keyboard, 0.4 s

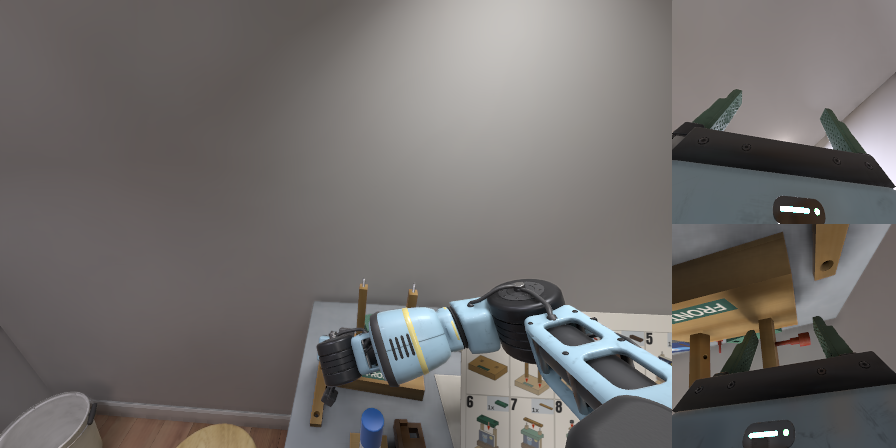R 32 587 480, 12 70 71, -99 0 17, 77. L -553 -121 388, -26 2 97, -91 33 -25, 110. Base. Camera 655, 0 46 89, 100 0 0

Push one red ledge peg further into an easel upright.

R> x11
